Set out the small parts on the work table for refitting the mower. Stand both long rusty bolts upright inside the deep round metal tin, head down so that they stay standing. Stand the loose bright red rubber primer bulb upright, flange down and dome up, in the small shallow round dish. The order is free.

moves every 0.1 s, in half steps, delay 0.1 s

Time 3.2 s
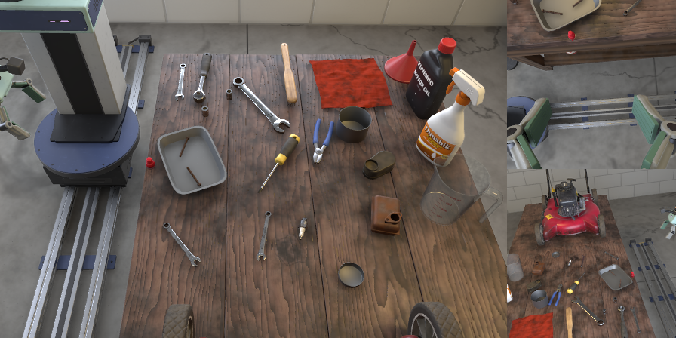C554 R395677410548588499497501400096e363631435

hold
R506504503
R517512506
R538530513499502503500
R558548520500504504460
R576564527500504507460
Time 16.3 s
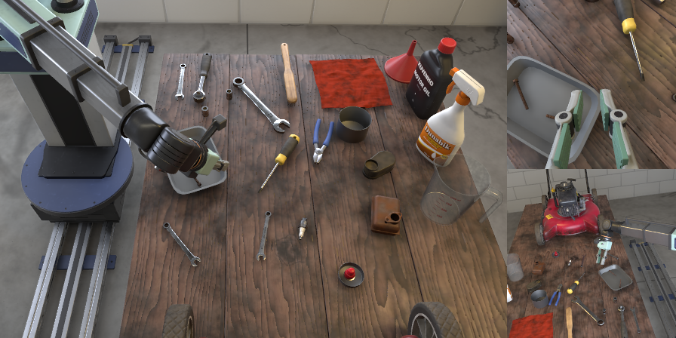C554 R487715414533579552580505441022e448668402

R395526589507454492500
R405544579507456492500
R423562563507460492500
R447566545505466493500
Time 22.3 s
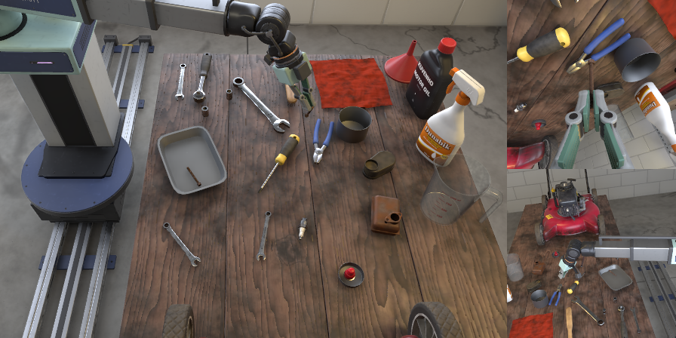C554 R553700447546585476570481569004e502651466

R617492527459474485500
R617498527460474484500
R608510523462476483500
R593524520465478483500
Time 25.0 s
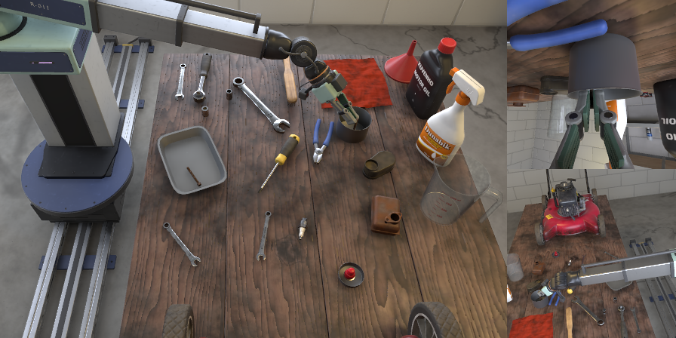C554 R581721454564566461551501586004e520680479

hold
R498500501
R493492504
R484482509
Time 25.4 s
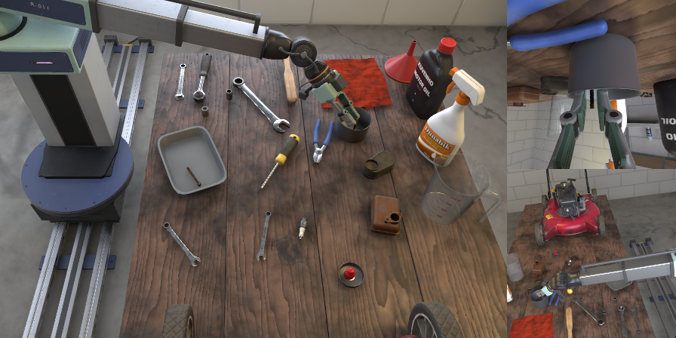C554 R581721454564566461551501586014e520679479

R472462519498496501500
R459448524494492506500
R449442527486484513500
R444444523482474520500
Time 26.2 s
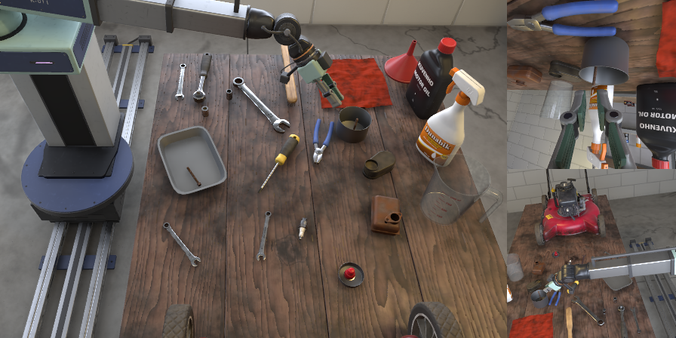C554 R566707460561570463532520593014e505665483

R425480490474464527500
R422486485474464527500
R423494480474464527500
R425500479474464527500
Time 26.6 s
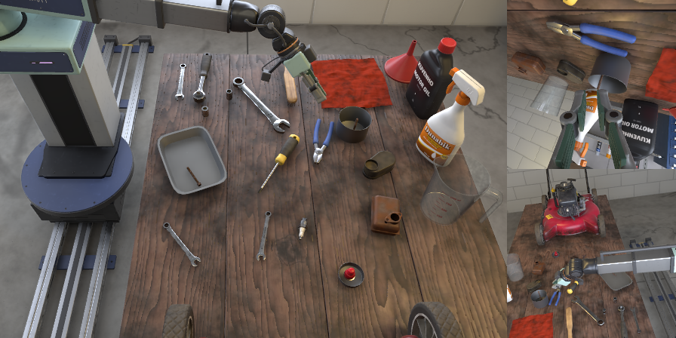C554 R554704458558573465509537592014e495661481

R426504476474464527500
R426506472474464527500
R426508469472466528500
R426510469474466527508
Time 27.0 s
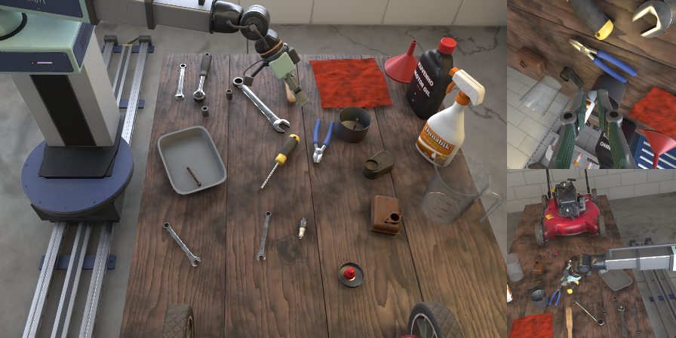C554 R542705454554577465484550585014e485660477

R426512469474466527500
R426512469474464527500
R426512469474464527500
R429512470472464528500
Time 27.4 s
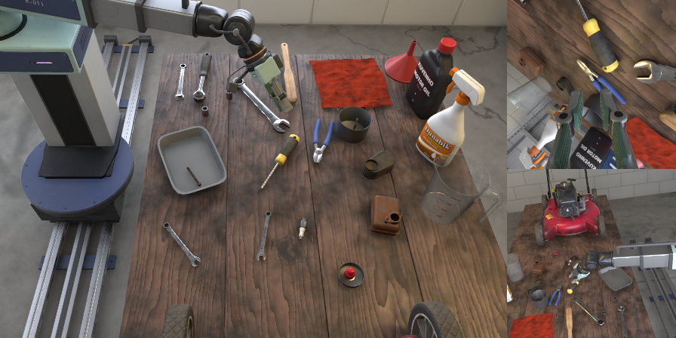C554 R530706448550579463461558571022e476660474

R428512468472466528500
R428510468474466527500
R426510469474466527500
R426510469474464527500
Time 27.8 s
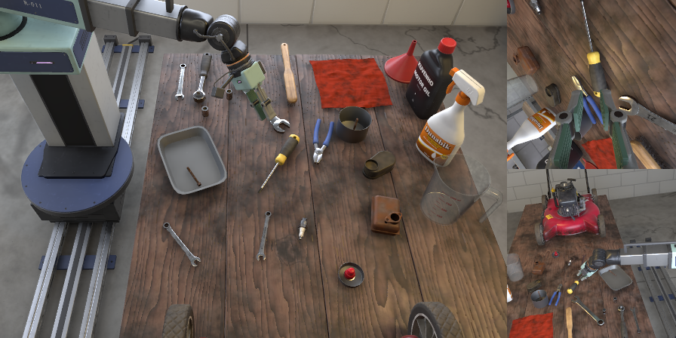C554 R517708443545580460437560550022e467661471

R426510469474464527500
R428510468474464527500
R428510468474466527500
R428512468474466527500
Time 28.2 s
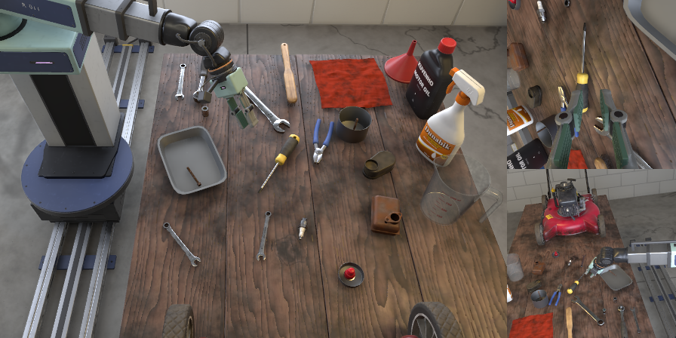C554 R505710437541580457421555527022e458662469

R426512469474466527500
R427512471474464527500
R426512469472464528500
R428514468472464528500
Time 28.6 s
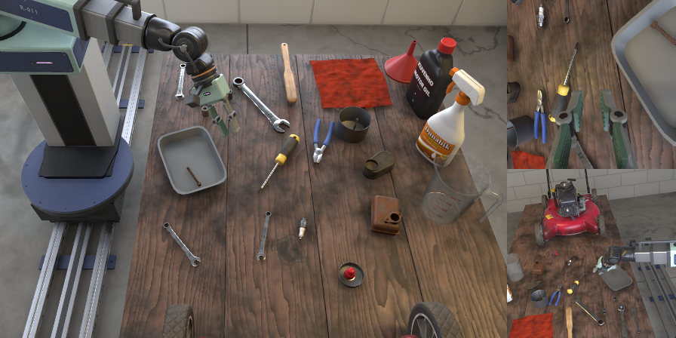C554 R495712433539580454411546505022e448664467

R429516470474466527500
R429520470474466527500
R430526471474466527500
R433530472474464527500
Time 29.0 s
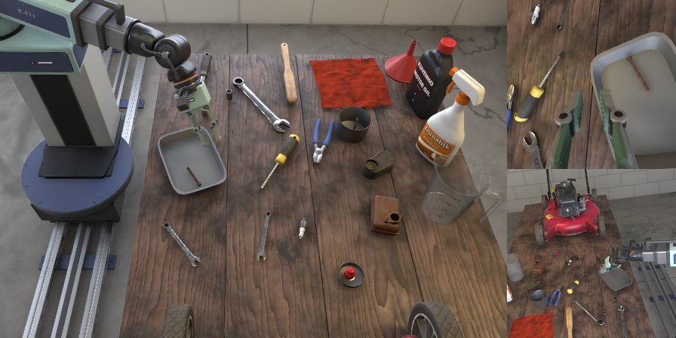C554 R483715427537578449407531481022e438667465

R438538473474464527500
R445546477474466527500
R456552484475468524500
R469552490478472522500
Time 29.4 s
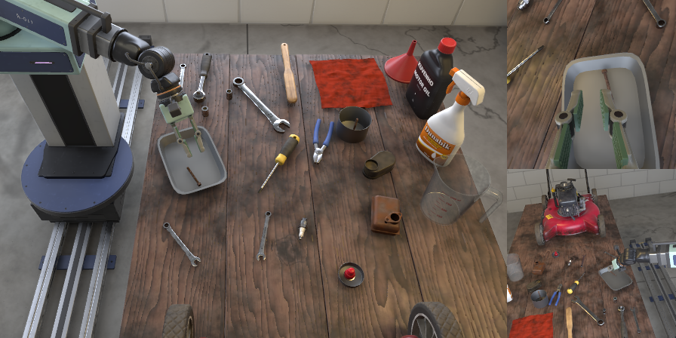C554 R473721423536575445410513459022e430674464

R481544495484478516500
R489532497488484512500
hold
R497508499498496504500
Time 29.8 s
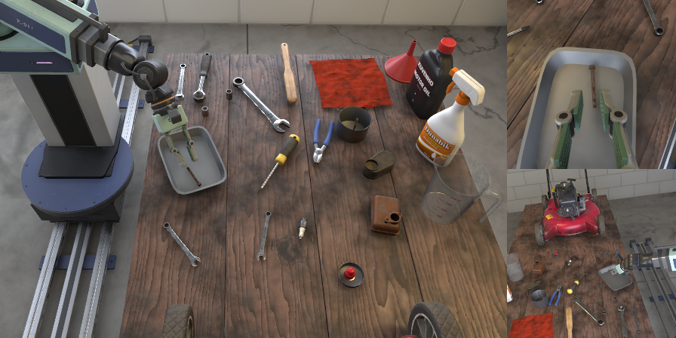C554 R470728422536573442415501447022e427679464

hold
hold
hold
R502502499
R502508499
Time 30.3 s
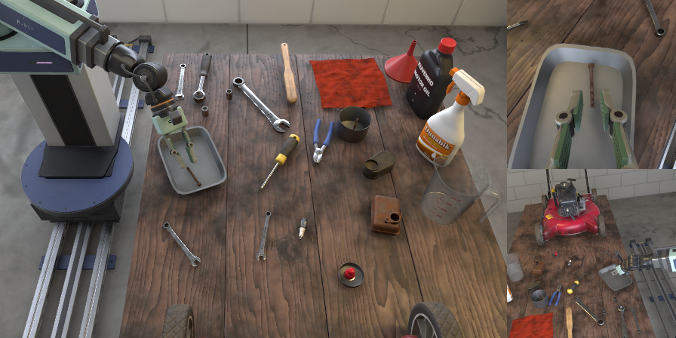C554 R470728422536573442415500447022e427680464

R501512497
R501514497
R501514497
R502514499
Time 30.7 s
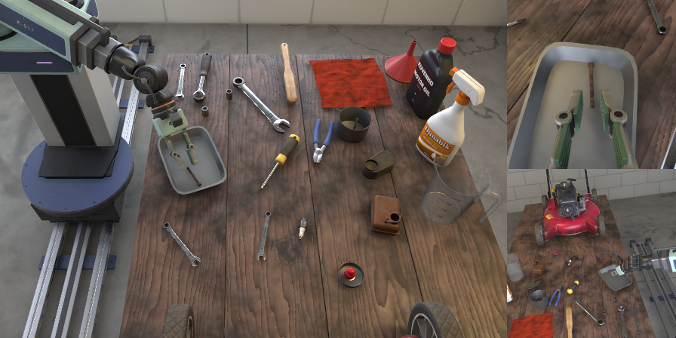C554 R470730422536573442415500447022e428681464

R500514500
R500514500
R500512500
R500512500
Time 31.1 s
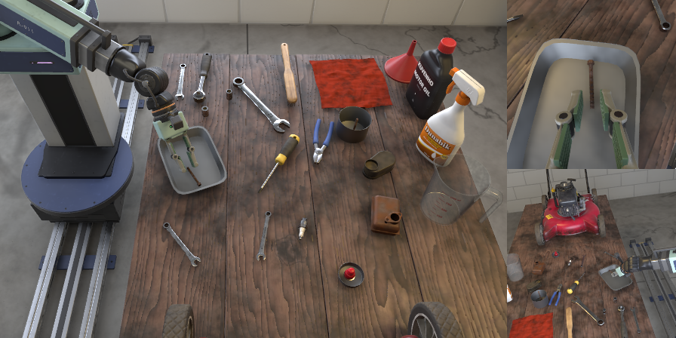C554 R470733422536573442415500447022e428683464

R500510500
R500500500
hold
hold
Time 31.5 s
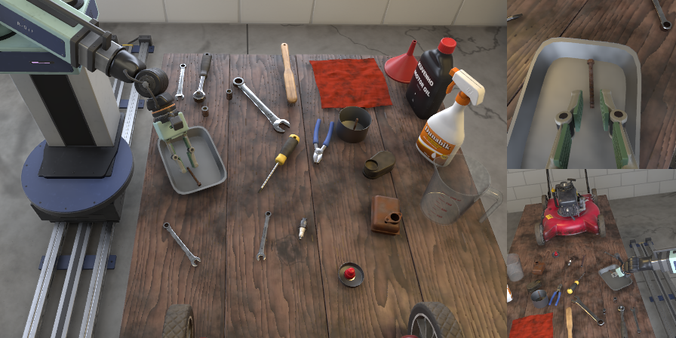C554 R470733422536573442415500447022e428683464

hold
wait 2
R500500500500500500490
R500500500500500500490
R500500500500500500490
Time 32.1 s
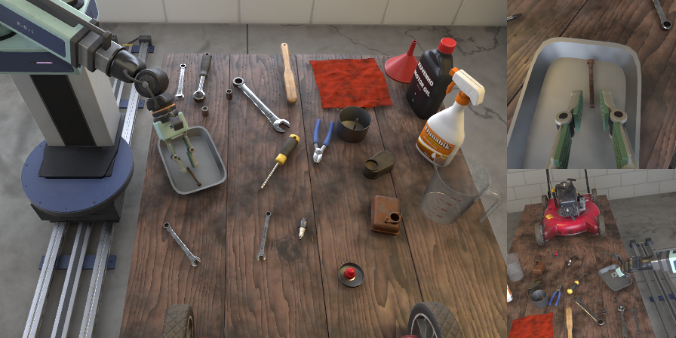C554 R470733422536573442415500447018e428683464

R500500500500500500482
hold
hold
R500494500
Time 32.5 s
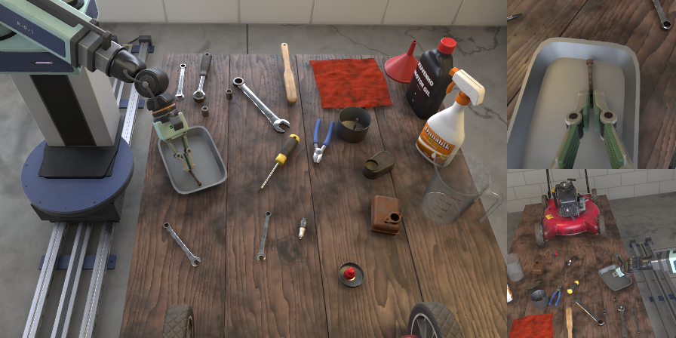C554 R470733421536573442415500447004e428683464

R499480503
R499460505503504498500
R496438509513510495500
R503422512523518491500
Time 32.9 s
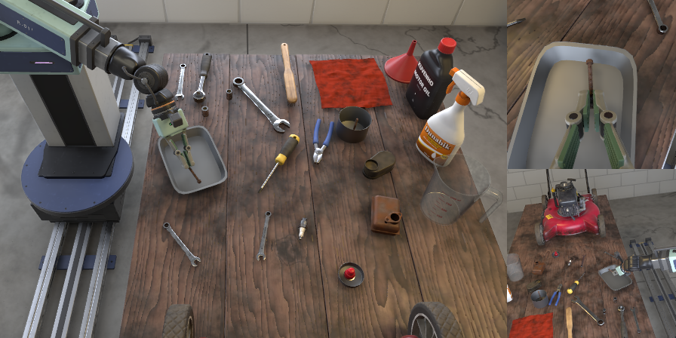C554 R470728422536574443414502449004e428679464

R516414519531524489500
R535416524535528489500
R555426526537530488500
R572440528539532487500
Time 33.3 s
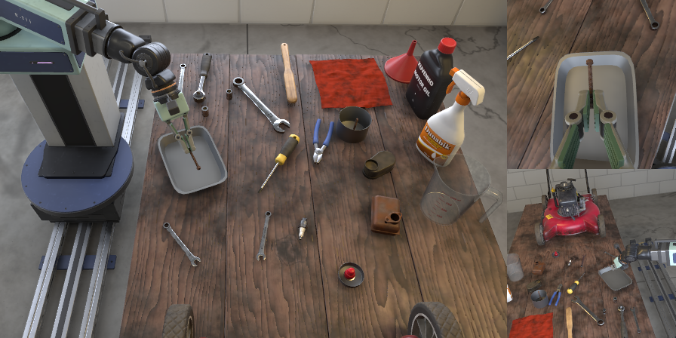C554 R474714426533582453408515463004e433664462

R583454528539530487500
R591466528538530485500
R593476529538530485500
R596484530539530487500
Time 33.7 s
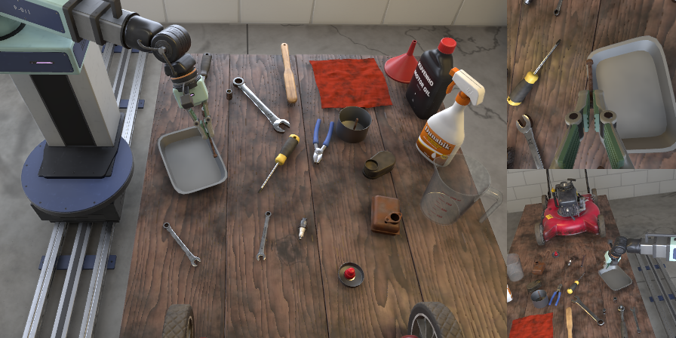C554 R488708430532588465405528484004e446656460

R599486530539530487500
R599488530539530487500
R598488529539530487500
R598488529538530485500
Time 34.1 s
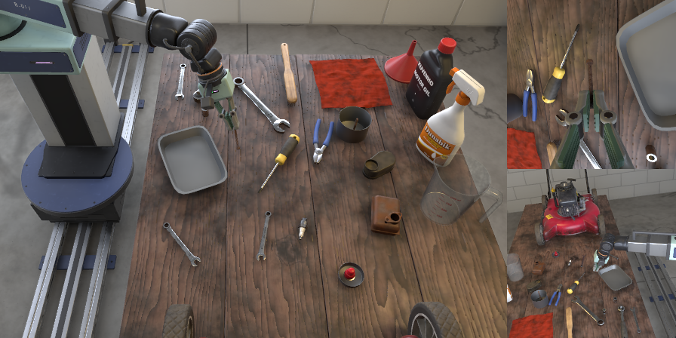C554 R506705436534592481407536510004e461653456

R599488528538530485500
R599490528538530485500
R599490528539530487500
R598488529539530487500
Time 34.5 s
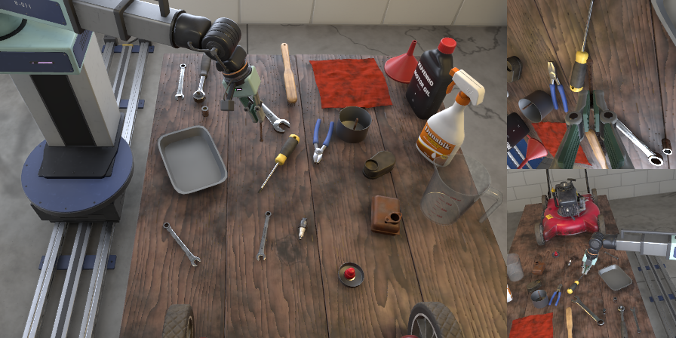C554 R520704440538592493413538531004e475651453

R598488529539530487500
R598488529539530487500
R599488528538530485500
R599488528538530485500
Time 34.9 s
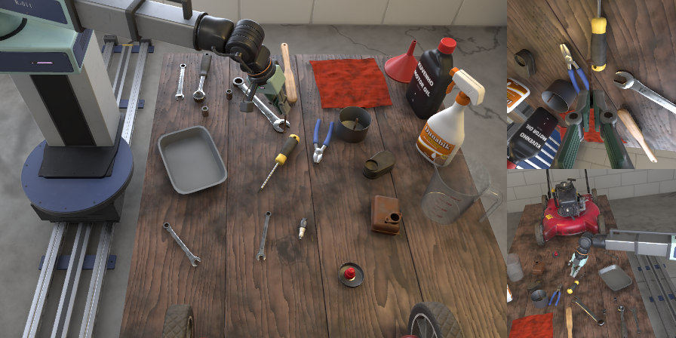C554 R536702445544590505423535553004e487651450

R599488528538530485500
R599488528539530487500
R599488528539530487500
R599488528539530487500
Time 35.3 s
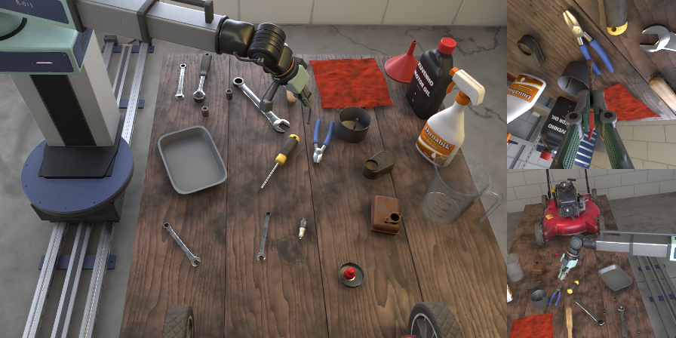C554 R552700450552584516436527572004e498652449

R599490528538530485500
R599494528538532485500
R599500528538532485500
R594508526536530486500
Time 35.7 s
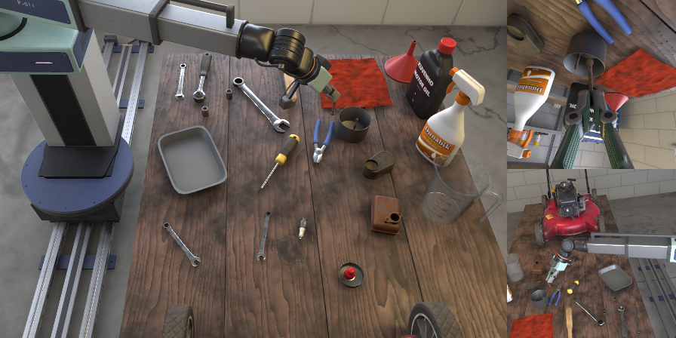C554 R568699455562575523451514586004e509655449

R582520522534526487500
R566530517529522490500
R545534513519514493500
R526528508510508497500
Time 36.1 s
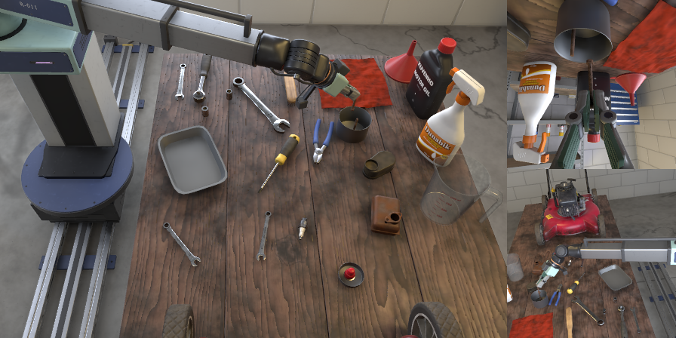C554 R580703458569567526464501593004e517663450

R512520505
hold
hold
hold
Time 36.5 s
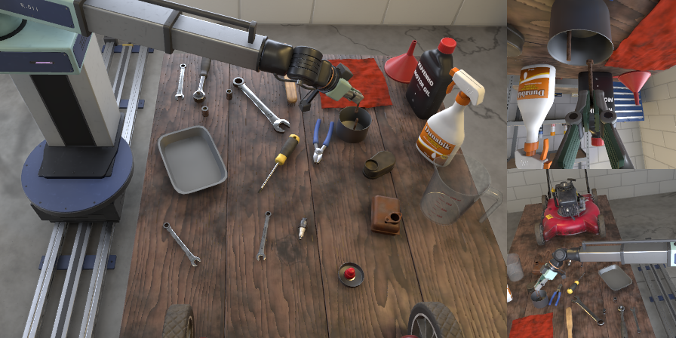C554 R581705459570567526465500594004e518665451

R500512500
R500526500502500499500
R500548500503500501500
R500564500
R500568500503500501500
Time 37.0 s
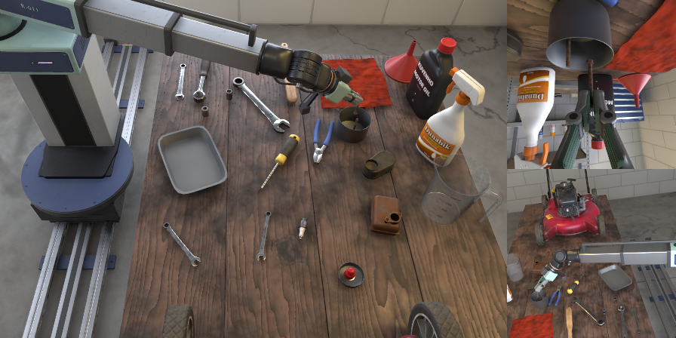C554 R581710459570566527465499594004e518671450

R500562500
R498546501
R497532499
R499520498
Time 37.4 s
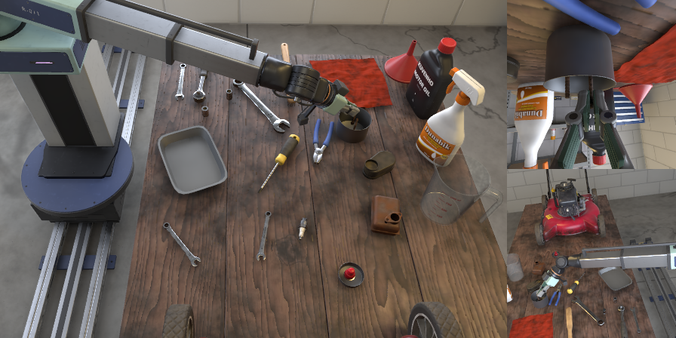C554 R581719459570566527465498594004e518679450

hold
R500506500
hold
hold
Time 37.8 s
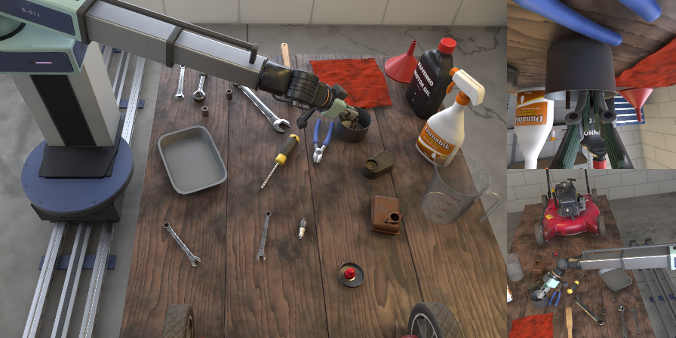C554 R581721458570566527465498594004e518680450

hold
R500502500501500502510
R500502500501500502508
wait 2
R500498500
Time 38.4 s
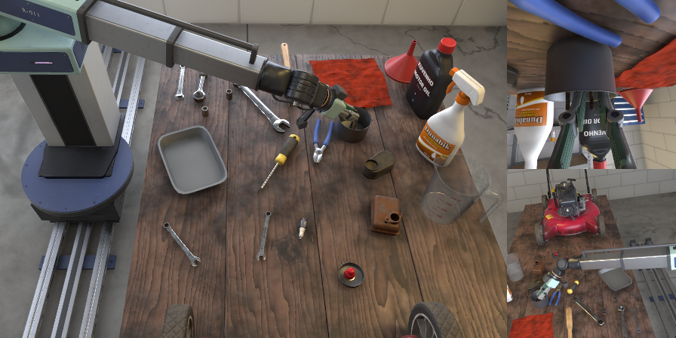C554 R581721459569566528465498594014e518680450

R494492497
R484480496
R465460488
R448440482
